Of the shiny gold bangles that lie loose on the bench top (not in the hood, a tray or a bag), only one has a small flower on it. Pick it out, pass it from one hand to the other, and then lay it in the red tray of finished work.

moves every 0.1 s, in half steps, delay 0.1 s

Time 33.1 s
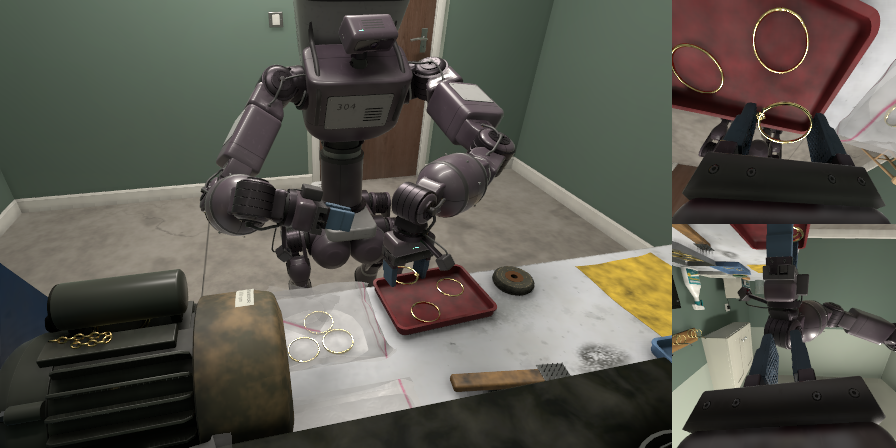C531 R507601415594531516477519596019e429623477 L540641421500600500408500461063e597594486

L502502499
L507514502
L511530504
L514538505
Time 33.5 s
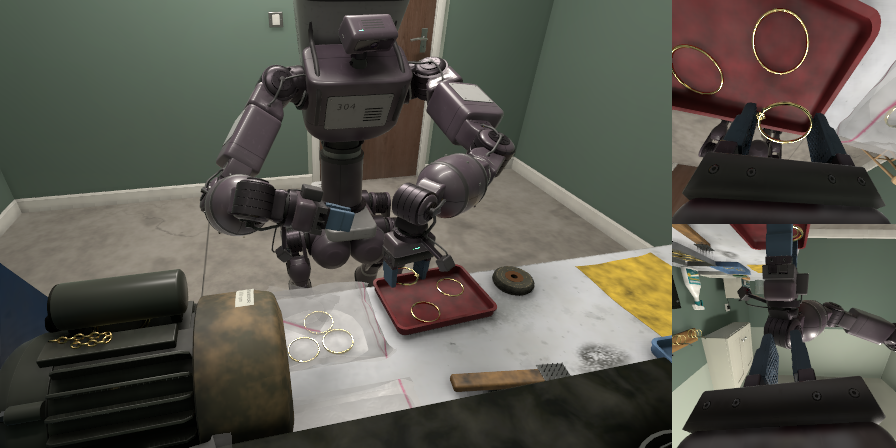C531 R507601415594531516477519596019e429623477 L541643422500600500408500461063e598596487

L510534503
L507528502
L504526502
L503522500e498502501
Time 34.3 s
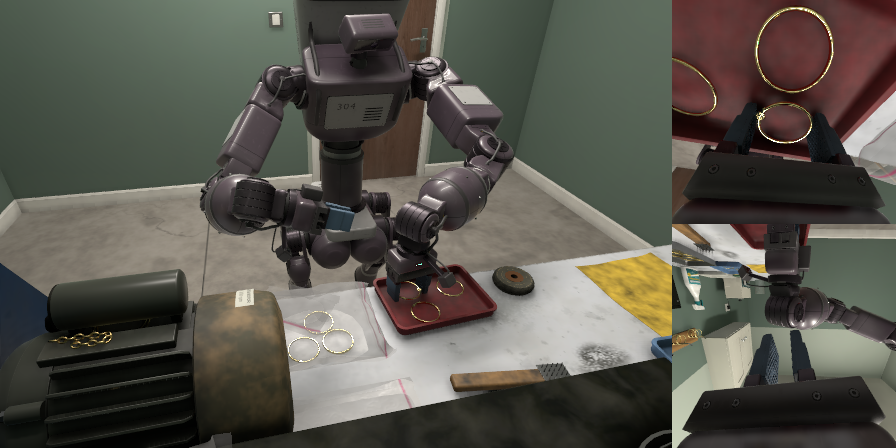C531 R507601415594531516477519596019e429623478 L543652422500600500408500461063e598599488

hold
hold
hold
L500500500500500500511
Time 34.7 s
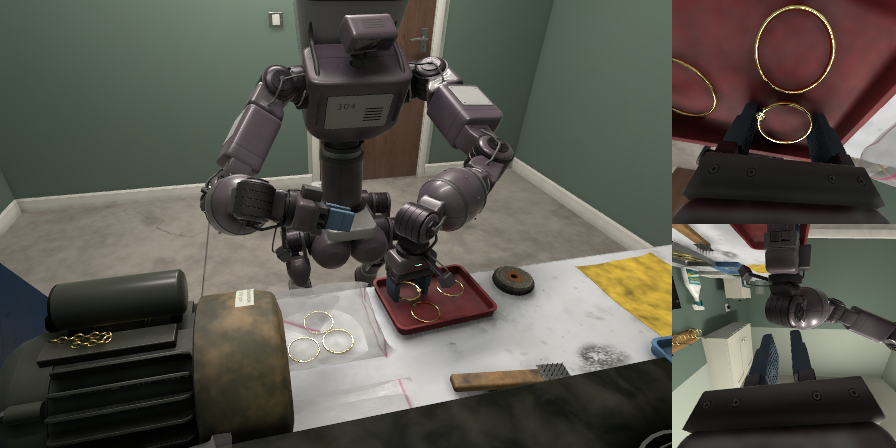C531 R507601415594531516477519596019e429623478 L543653422500600500408500462063e598599488

hold
hold
hold
L500490500
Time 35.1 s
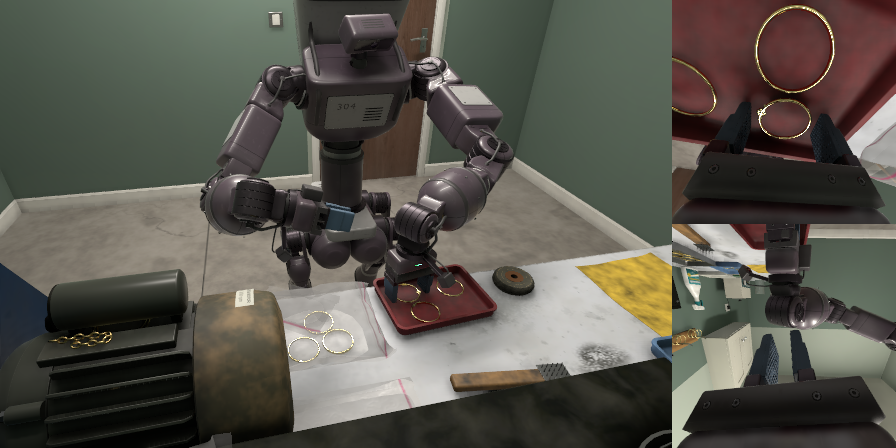C531 R507602415594531516477519596019e429623478 L543653422500600500408500462074e598599488

L500472500
L500448503
L499428508
L498414517
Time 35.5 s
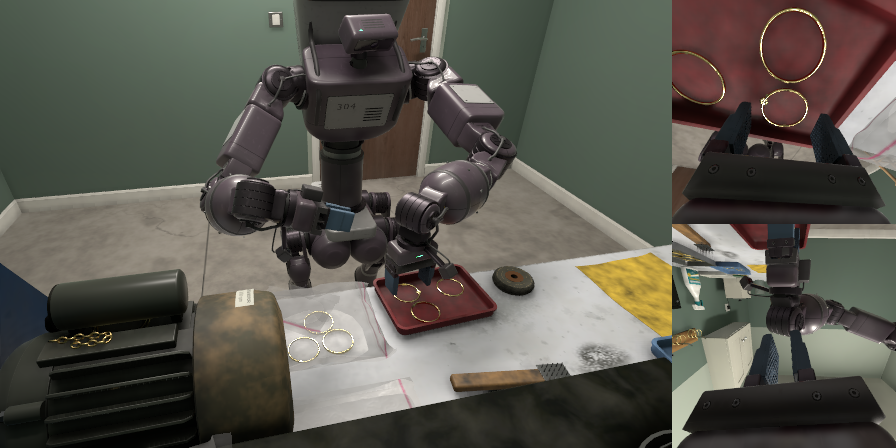C531 R507601415594531516477519596019e429623478 L543645423500600499408500461074e599597488

L495406524
L493412528e521460494
L493426528
L496452521
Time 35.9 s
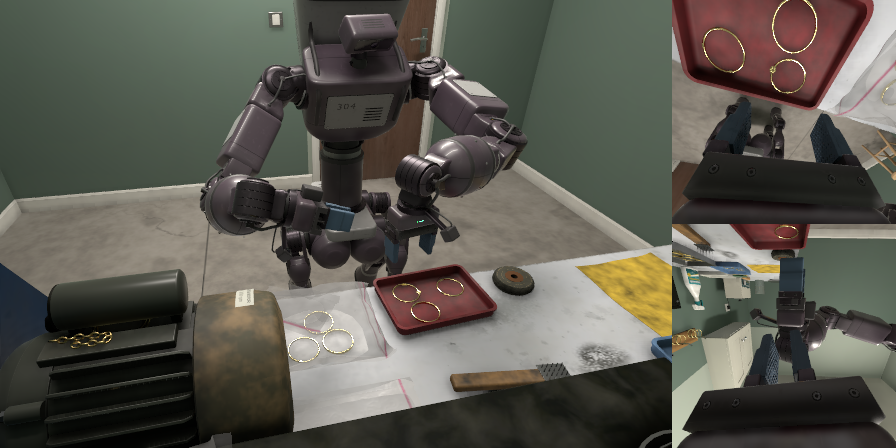C531 R507602415594531516477519596019e429623478 L542627428500600499408500461074e604590487

L497478510
hold
hold
hold
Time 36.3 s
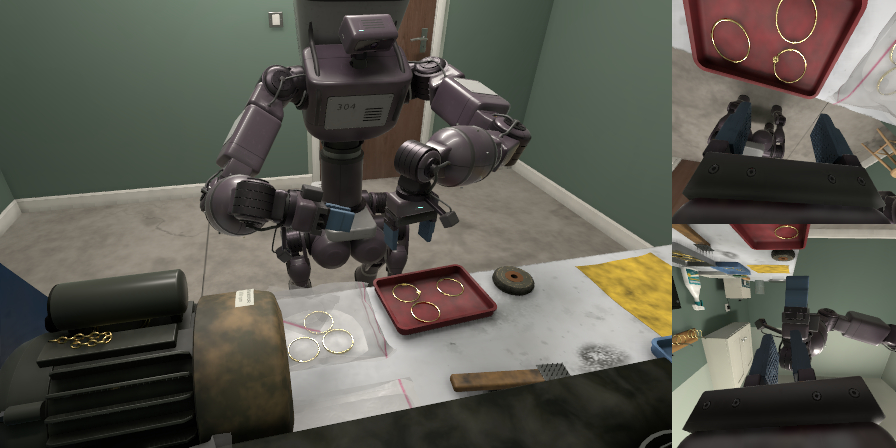C531 R507602415594531516477519596019e429623477 L541623429500600500408500461074e605587487

hold
L500500500
hold
hold
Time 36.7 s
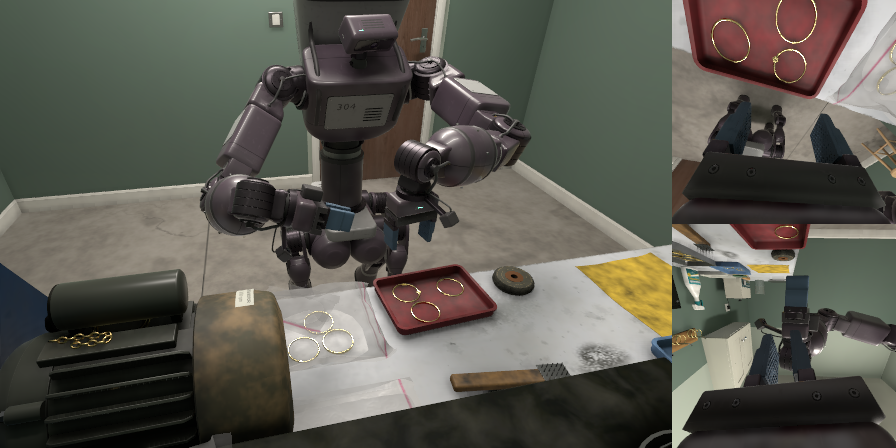C531 R507602415594531516477519596019e429623477 L541622429500600500408500461074e605587487

hold
hold
hold
hold
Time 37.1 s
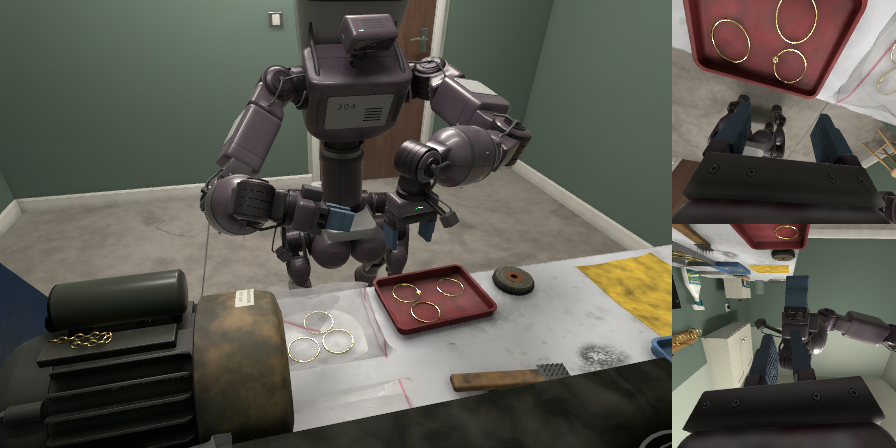C531 R507602415594531516477519596019e429623477 L541623429500600500408500461074e605587487

done
